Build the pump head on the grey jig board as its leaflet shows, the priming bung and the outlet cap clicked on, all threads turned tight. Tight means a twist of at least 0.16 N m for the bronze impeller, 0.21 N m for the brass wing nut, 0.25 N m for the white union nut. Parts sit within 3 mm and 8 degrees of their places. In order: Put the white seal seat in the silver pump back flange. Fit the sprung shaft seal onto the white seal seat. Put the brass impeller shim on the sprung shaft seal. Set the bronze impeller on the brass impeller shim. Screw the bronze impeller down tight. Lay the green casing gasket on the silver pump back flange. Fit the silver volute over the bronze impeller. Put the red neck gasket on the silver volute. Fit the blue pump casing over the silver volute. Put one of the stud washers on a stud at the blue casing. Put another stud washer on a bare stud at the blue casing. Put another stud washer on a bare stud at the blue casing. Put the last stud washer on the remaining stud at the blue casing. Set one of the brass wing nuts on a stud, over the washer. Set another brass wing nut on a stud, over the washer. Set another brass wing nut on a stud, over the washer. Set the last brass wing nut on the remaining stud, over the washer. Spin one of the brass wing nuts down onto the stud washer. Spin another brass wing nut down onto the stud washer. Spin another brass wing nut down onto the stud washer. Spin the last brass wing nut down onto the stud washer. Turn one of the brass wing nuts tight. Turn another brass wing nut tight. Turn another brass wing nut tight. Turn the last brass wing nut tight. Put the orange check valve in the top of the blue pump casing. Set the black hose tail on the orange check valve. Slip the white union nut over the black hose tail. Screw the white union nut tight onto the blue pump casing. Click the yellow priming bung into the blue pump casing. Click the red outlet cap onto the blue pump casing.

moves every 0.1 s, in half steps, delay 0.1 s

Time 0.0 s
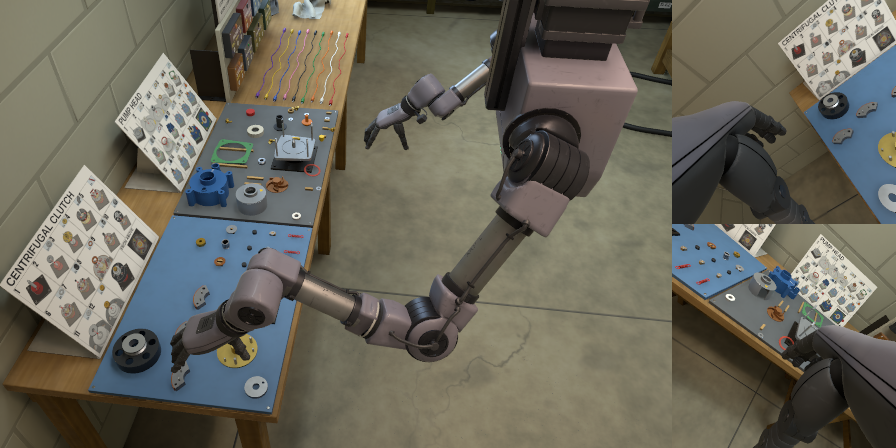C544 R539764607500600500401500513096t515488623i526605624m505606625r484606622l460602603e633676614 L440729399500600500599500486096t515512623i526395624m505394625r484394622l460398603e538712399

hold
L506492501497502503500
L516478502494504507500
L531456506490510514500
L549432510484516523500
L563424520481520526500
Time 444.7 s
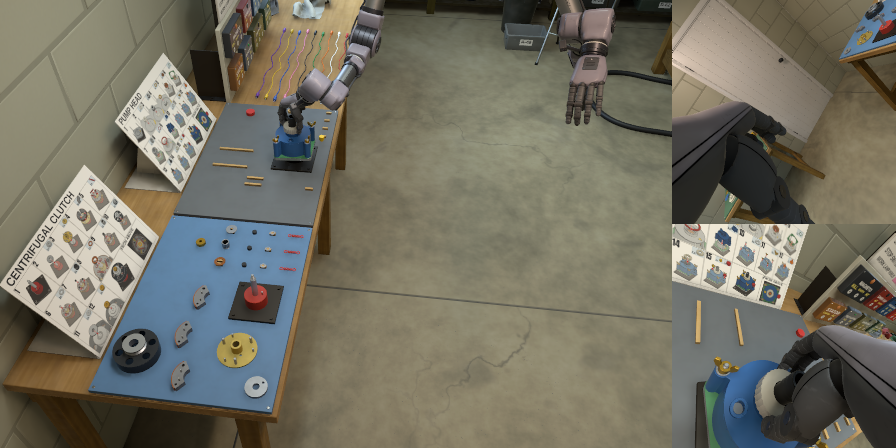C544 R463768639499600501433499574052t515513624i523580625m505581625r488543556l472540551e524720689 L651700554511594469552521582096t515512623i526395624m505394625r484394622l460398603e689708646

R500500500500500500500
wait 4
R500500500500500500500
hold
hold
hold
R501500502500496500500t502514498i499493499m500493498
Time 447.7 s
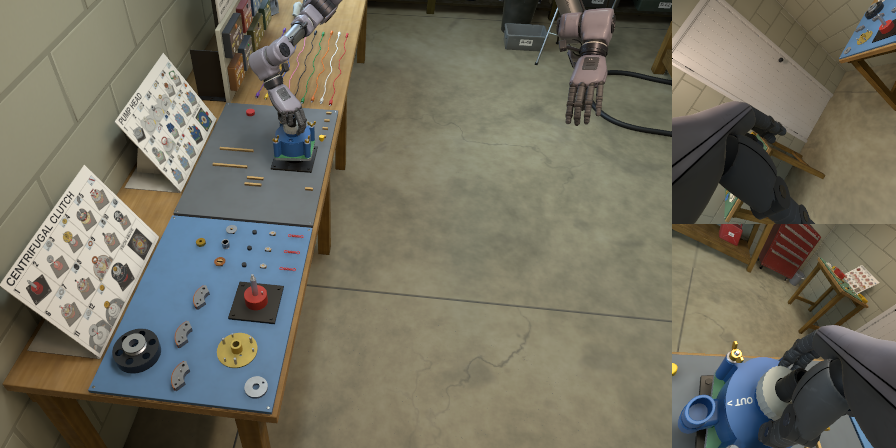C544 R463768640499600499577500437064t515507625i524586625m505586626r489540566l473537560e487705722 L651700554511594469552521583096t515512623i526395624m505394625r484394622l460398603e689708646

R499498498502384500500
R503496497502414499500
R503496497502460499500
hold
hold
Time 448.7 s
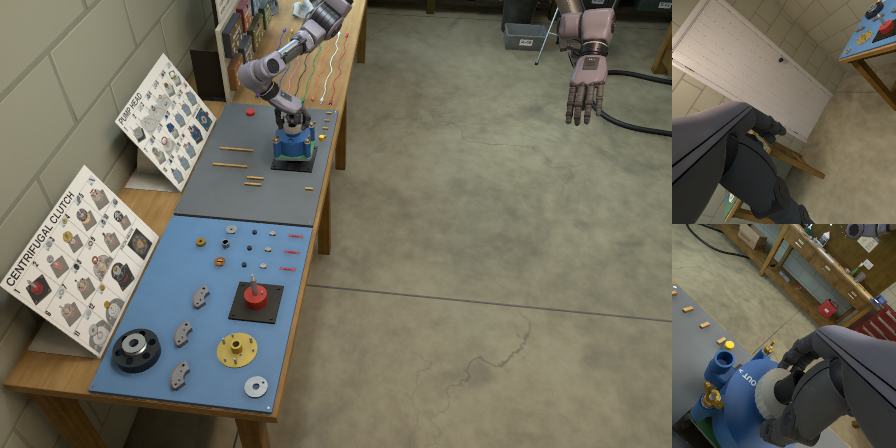C544 R463768639501600499600499503057t515511625i524583625m505583626r489540566l473537560e491705693 L651700554511594469552521583096t515512623i526395624m505394625r484394622l460398603e689708646

Rt500504500i500500499
Ri500498500m500497499
Rt501513498i499493499m500491498r500500498l500500498
Rt502523496i499487499m500487497r500500497
R500500500500526500500t502525495i499487498m500486497r500500497l500500497
R500500500500568500500t502526495i499485499m500485497r500500497
R500500502500592500500r500500497l500500498
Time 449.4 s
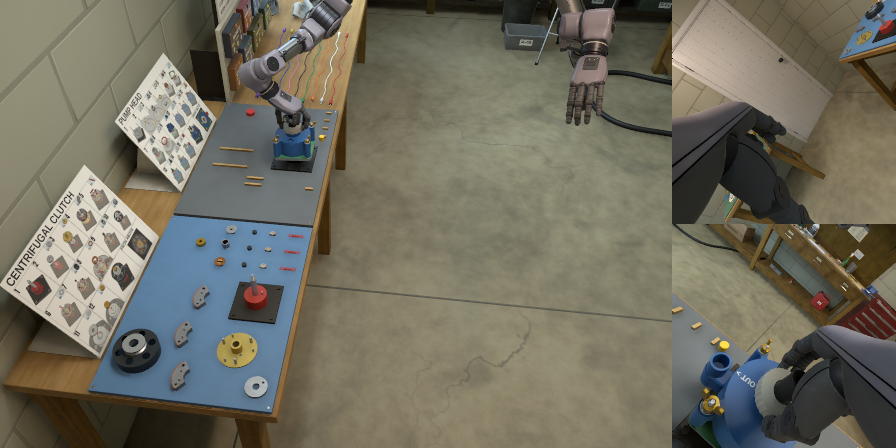C544 R463768639500600499598500480051t515514624i524581625m505581625r489540562l473537556e489706701 L651700554511594469552521582096t515512623i526395624m505394625r484394622l460398603e689708646

R501500502498602500500i499485498r500500497l500500498
R500500502498602500500i499486498r500500497l500500498
R500500500498602500500t503524495r500501497l500501498
R500500500498602500500t503523496i499487499m500486498l500501498
R502500500498602500500t502522496m500487497r500501498l500501498
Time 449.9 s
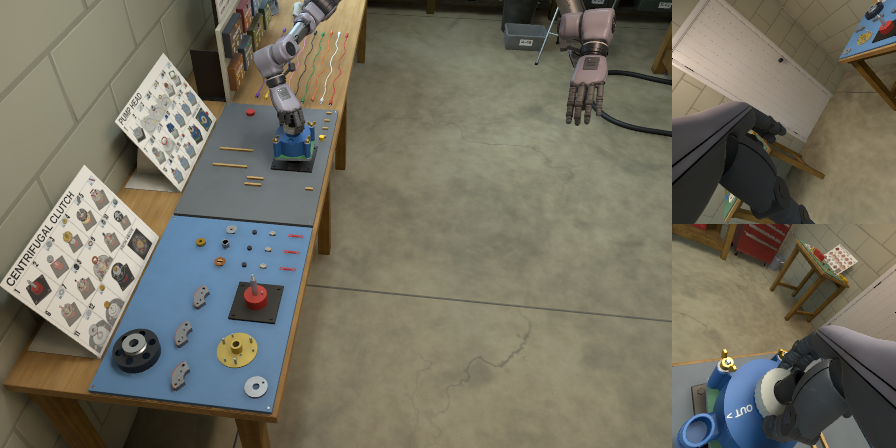C544 R464768639500600500549500413051t515514624i524581625m505581625r488541558l473538554e487705726 L651700554511594469552521583096t515512623i526395624m505394625r484394622l460398603e689708646

R502500500498602501500t502521496i499488498r500501498l500501498
R502502500498602501500i499488498m500488497r500501499
R500502500498602501500t502520497r500502499l500501499
R500500500500604502500i499489499l500501499
R500500500500602502500
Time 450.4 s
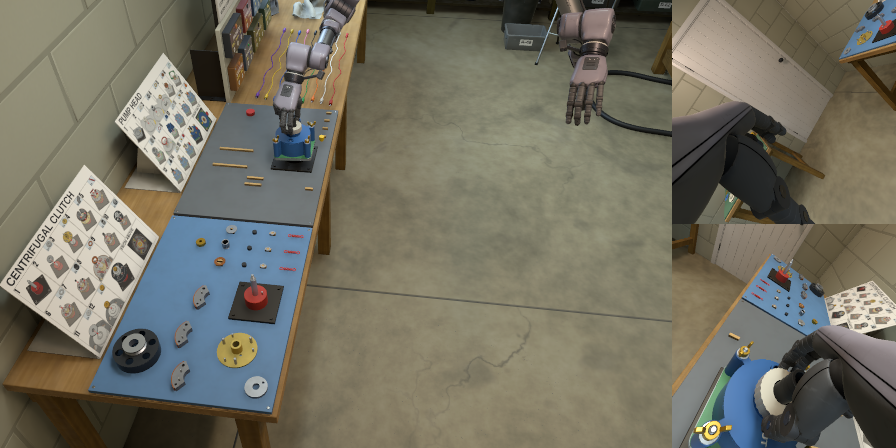C544 R464768639500600499457499410052t515514624i524581625m505581625r488543556l472540551e504714737 L651700554511594469552521583096t515512623i526395624m505394625r484394622l460398603e689708646

R500500500500604502500
R500500500502602500500t501521497i499488499
R500500500502602500500
R500500500502604500500t501522496
R500500500502602500500
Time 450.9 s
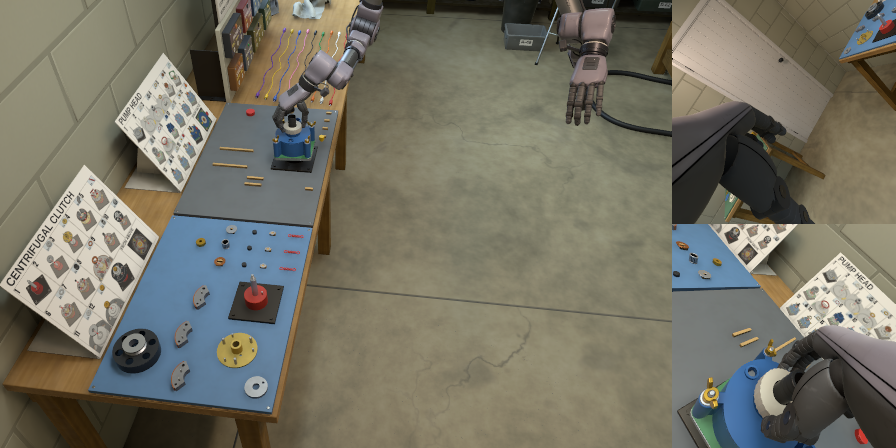C544 R464768639500600499401499484052t515514624i524580626m505581625r488543556l472540551e524724719 L651700554511594469552521582096t515512623i526395624m505394625r484394622l460398603e689708646

R500500500502602500500
R500500500502602500500
R500500500502590499500
R500500500502562499500
R500500500502538499500
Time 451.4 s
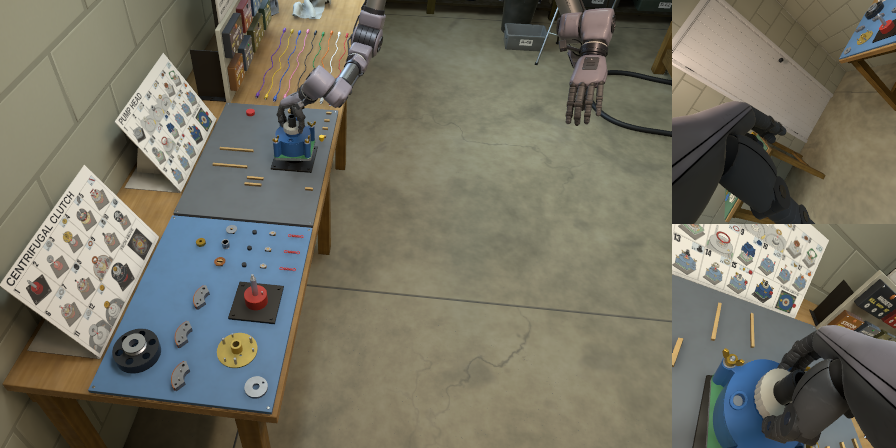C544 R463768639499600500425500566052t514514624i523580626m505581625r488543556l472540551e525722694 L651700554511594469552521582096t515512623i526395624m505394625r484394622l460398603e689708646

R501500502502516500500
hold
hold
R500500500500498498500t501516498i500492499m500492499
R500500500500494498500t500505500i500498500m500498500
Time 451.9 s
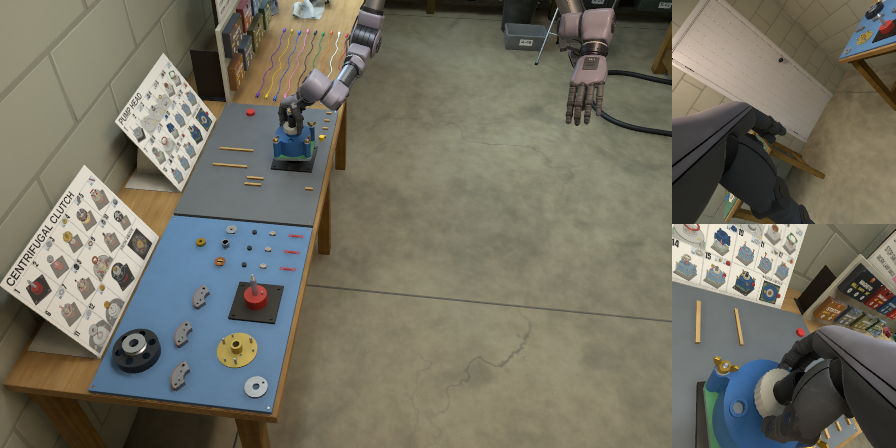C544 R463768639499600500433499574052t515514624i523580626m505581625r488543556l472540551e524720689 L651700554511594469552521583096t515512623i526395624m505394625r484394622l460398603e689708646

R502500500500482500500t500499500i500501500m500501500
R502500500500466500500
R502500500500434500500i500501500m500501500
R502502500500404500500t500499500
R501500502500390502500t499497500i500503500m500503500
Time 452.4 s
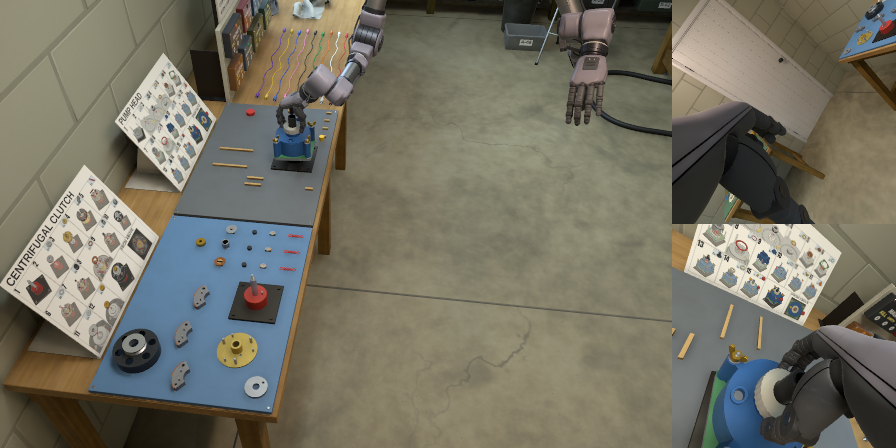C544 R464768639500600501410499544056t515512624i524583626m505583625r488543556l472540551e526722696 L651700554511594469552521582096t515512623i526395624m505394625r484394622l460398603e689708646

R501498502500384502500t500494500i500505500m500505500r500498503l500499503
R500498502498384501500t500496500i500504500r500499505l500499504
R500500502498386500500i500501500m500501500r500499505l500499504
R500498502498384500500r500499506l500499505
R500498502498386500500l500499504
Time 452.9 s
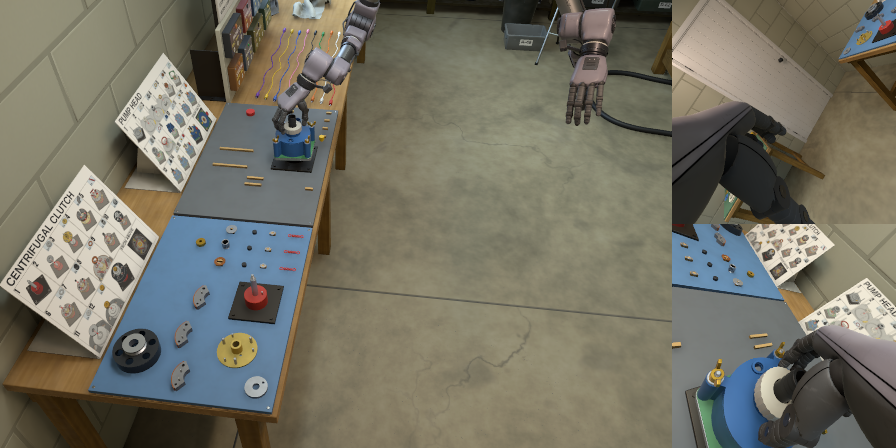C544 R464769639499600501425499434065t515507625i524587626m505587625r488541562l473538556e517721730 L651700554511594469552521583096t515512623i526395624m505394625r484394622l460398603e689708646

R500498502498386500500r500499504l500499503
R500498500498392500500t500501500
R498498500499396498500l500500501
R496498501499396498500l500500501
R496496501499396498500
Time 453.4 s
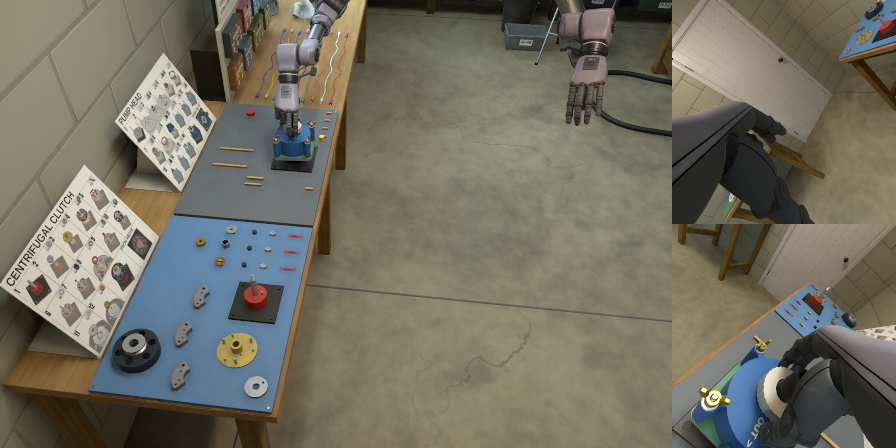C544 R464769640498600500508500400064t515507624i524586626m505587625r489540566l473538559e496709737 L651700554511594469552521583096t515512623i526395624m505394625r484394622l460398603e689708646

R496496499499392498500
R497496497500390498500
R499496498500386498500
R499496498500384498500
R499498498502386499500
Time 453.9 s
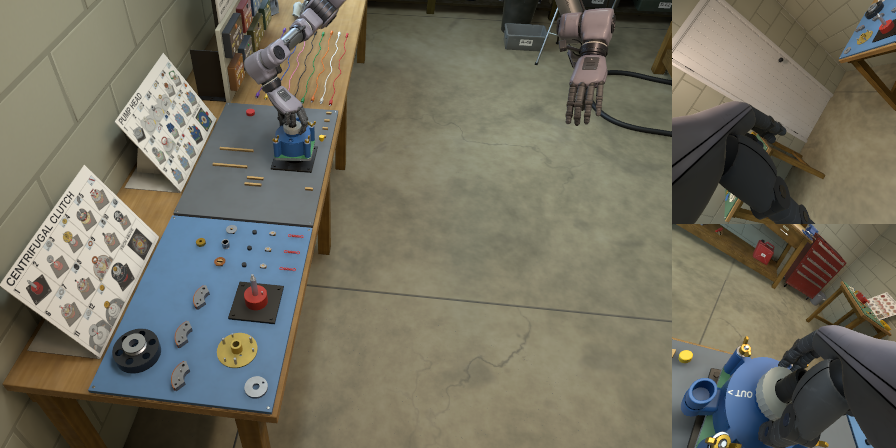C544 R463769640499600497590500456064t515507624i524586626m505587625r489540566l473538560e487706715 L651700554511594469552521583096t515512623i526395624m505394625r484394622l460398603e689708646

R501496496504416499500
R503496497504458499500
R501498502
hold
Ri500501500
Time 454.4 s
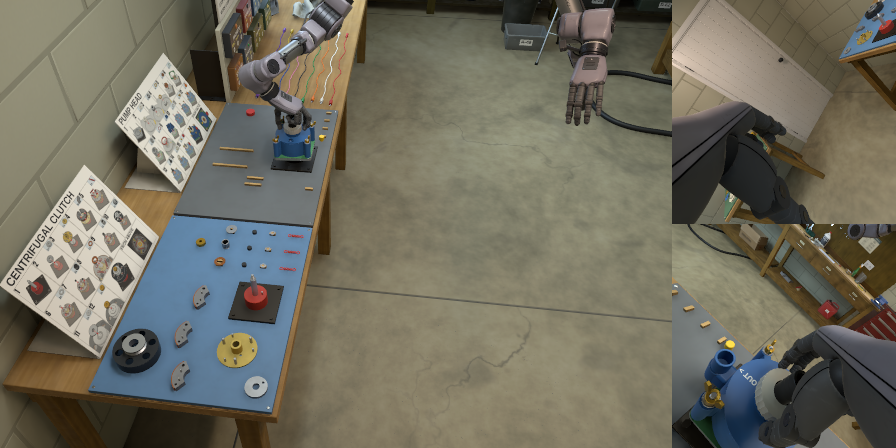C544 R463768639501600499600499504064t515507624i524586626m505587625r489540566l473538560e491705693 L651700554511594469552521583096t515512623i526395624m505394625r484394622l460398603e689708646

Rt500503500i500497500m500496500
Rt500504500i499494500m500495500
Rt500504500i500495500m500495500
Rt500504500i500496500m500495500
Rt500504500i500501500m500499500
Ri500498500m500497500
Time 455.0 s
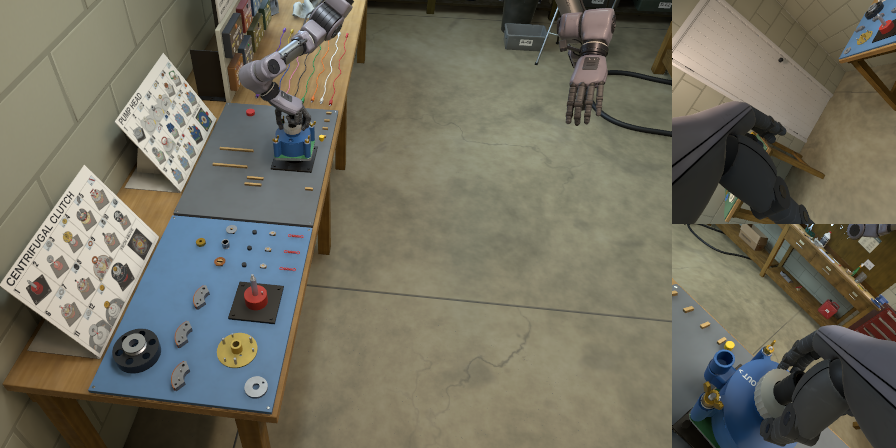C544 R464768639501600499600499504055t515512625i524582626m505582626r489540566l473538560e491705693 L651700554511594469552521583096t515512623i526395624m505394625r484394622l460398603e689708646

Rt501514498i499493499m500493498r500500498l500500498
Rt502523496i499487498m500488497r500500497
R498500501500528500500t502525495i499487498m500487496r500500497l500500497
R500500502500568500500t502527495i499486498m500485497r500500497
R500500502500594500500t502526495r500500497l500500498
R500500502498600500500l500500498
R500500502498602500500t503525496r500501497l500500498
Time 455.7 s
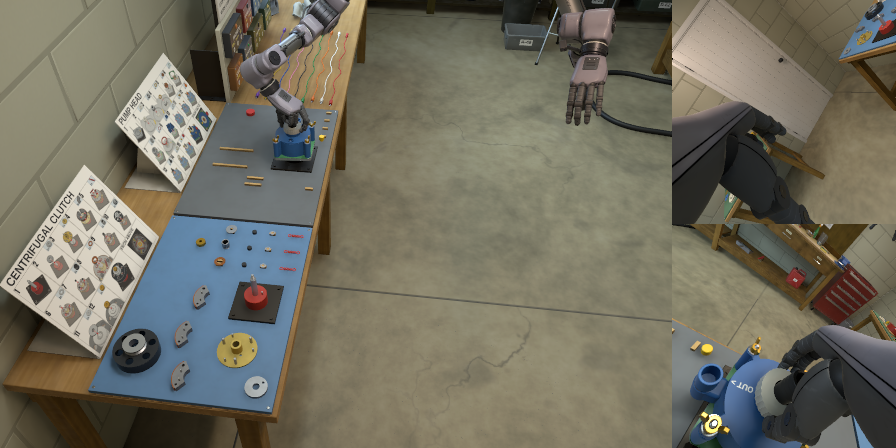C544 R464768640500600500592500462051t514514624i524581625m505581625r489541561l473538556e488706708 L651700554511594469552521582096t515512623i526395624m505394625r484394622l460398603e689708646

R500500502498602500500t503523496m500486497l500500498
R500502502498600500500t502522496i499487498r500501497l500501498
R501502502498602500500t502521496m500487497l500501498
R502500500498602501500t502520497i499488499r500501498l500501498
R502500500498602501500
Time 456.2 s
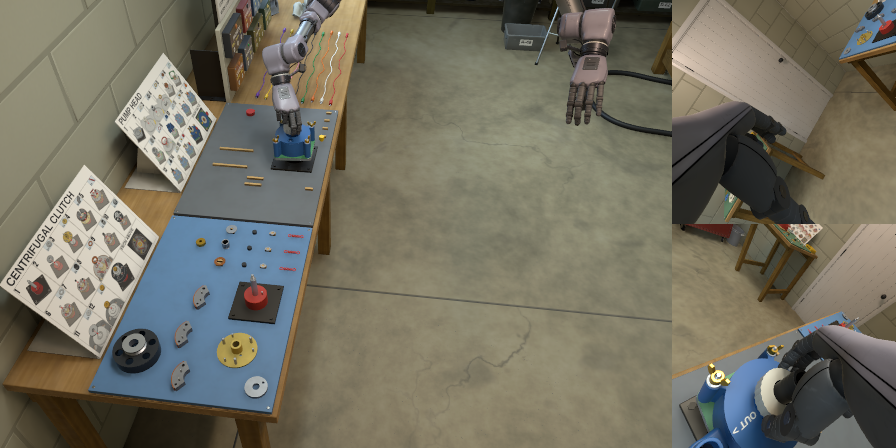C544 R464768639500600500522500402052t515514624i524581625m505581625r488542557l473538553e491706735 L651700554511594469552521583096t515512623i526395624m505394625r484394622l460398603e689708646

R502500500498604501500t501520497l500501499
R500500500500600502500
R500500500500602502500
R500500500500602502500
R500500500502602500500
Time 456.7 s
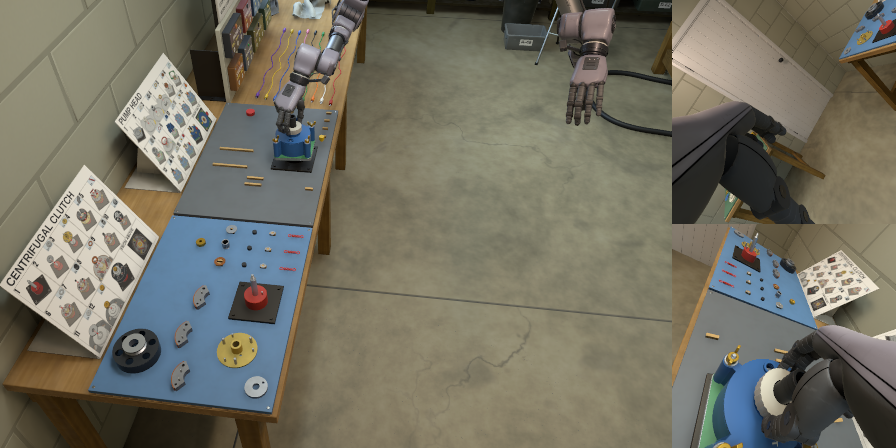C544 R464768639500600499433499426052t515514624i524581625m505581625r488543556l472540551e514719733 L651700554511594469552521582096t515512623i526395624m505394625r484394622l460398603e689708646

R500500500502602500500t502521496l500501500
R500500500501604502500
R500500500502602500500
R500500500502602500500
R500500500502602500500
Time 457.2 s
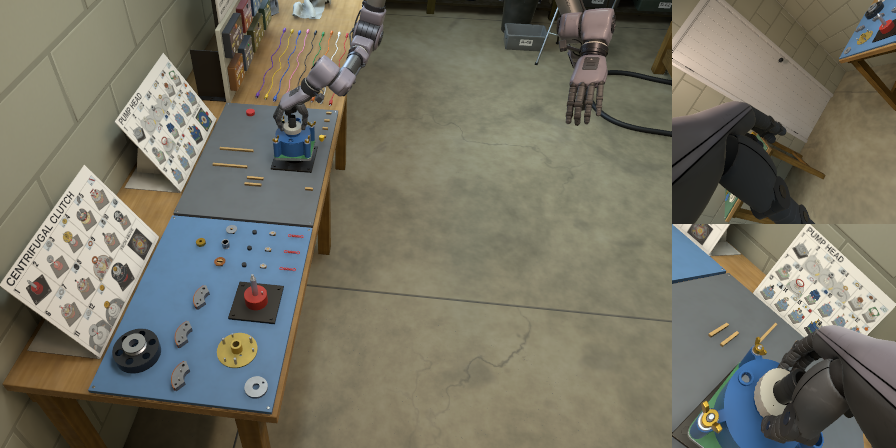C544 R464768639499600499401500513052t515513624i524580626m505580625r488543556l472540551e527725709 L651700554511594469552521583096t515512623i526395624m505394625r484394622l460398603e689708646

R500500500502588499500
R500500500502564499500
R502500500502538500500
R502500500502516500500
hold
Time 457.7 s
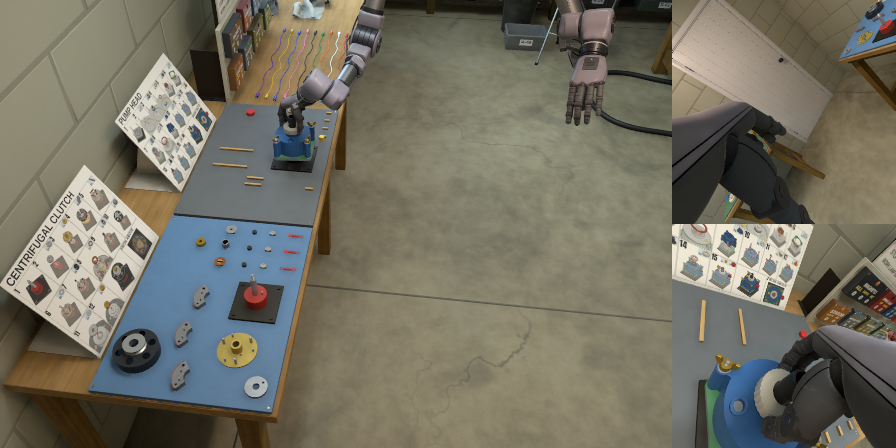C544 R463769639499600500433499574052t515513624i523580626m505580625r488543556l472540551e524720689 L651700554511594469552521582096t515512623i526395624m505394625r484394622l460398603e689708646

hold
R502500500500498498500t501515498i499492499m500492498
R502500500500494500500t500504500i500498500m500498500
R502500500500484500500t500499500i500501500m500501500
R502500500500468500500
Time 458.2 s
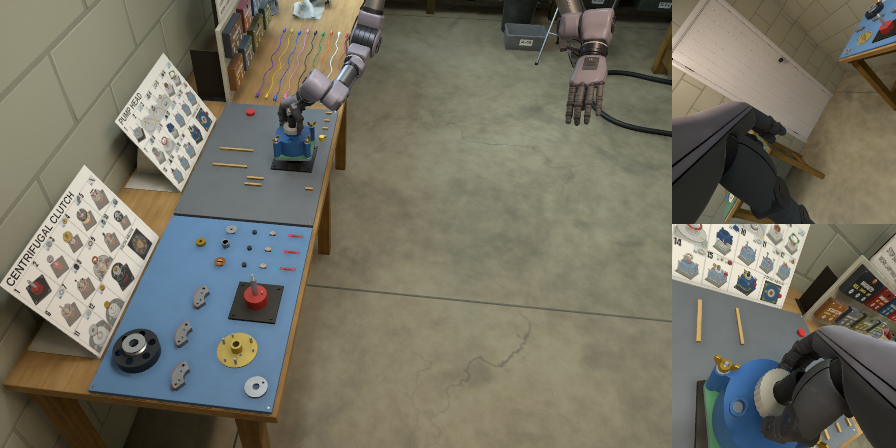C544 R463769639499600501432499573053t515513624i524581626m505581625r488543556l472540551e524720690 L651700554511594469552521583096t515512623i526395624m505394625r484394622l460398603e689708646

R502500500500434500500t499499500m500501500
R502502500500402500500i500501500
R501500502500390500500t500497500i500503500m500503500
R500498502498388501500t500495500i500505500m500505500r500499503l500499503
R500498500498386501500t500496500r500499505l501498505
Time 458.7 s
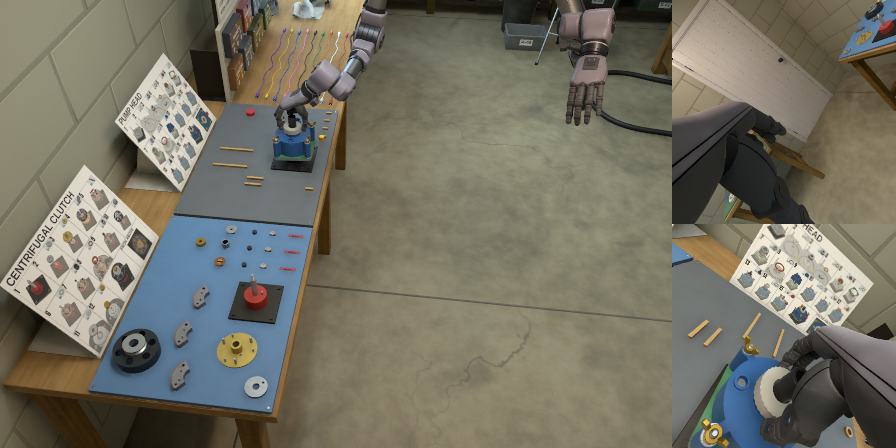C544 R464769639499600501400499502060t515510624i524584626m505584625r488543556l472540551e527725714 L651700554511594469552521583096t515512623i526395624m505394625r484394622l460398603e689708646

R500500502498386501500t500498500i500501500m500501500r500499505l501498506
R500498502498386500500r500499506
R500498502498386500500r500499505l500499503
R498498501498386500500r500499504
R498498501499390498500
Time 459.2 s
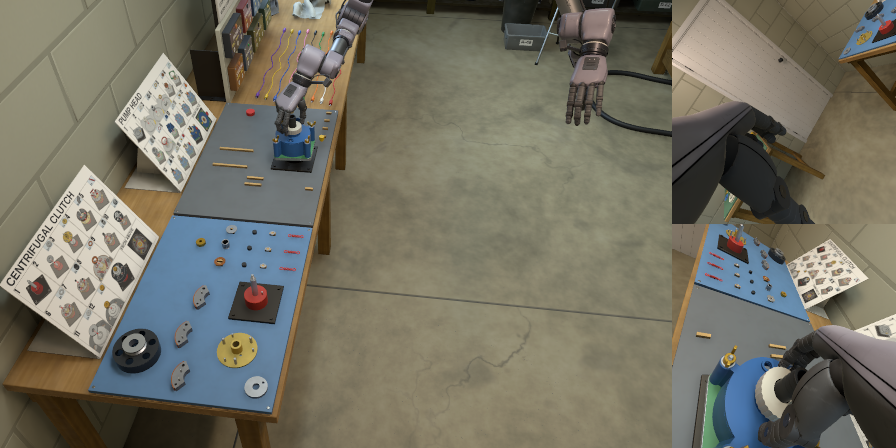C544 R464769639498600500450499413065t515507624i524587626m505587625r489540565l473538558e507715736 L651700554511594469552521583096t515512623i526395624m505394625r484394622l460398603e689708646

R498498501499394498500t500501500l500500501
R498498501499394498500
R496498501500394498500
R494496499500392498500
R497496497500390498500
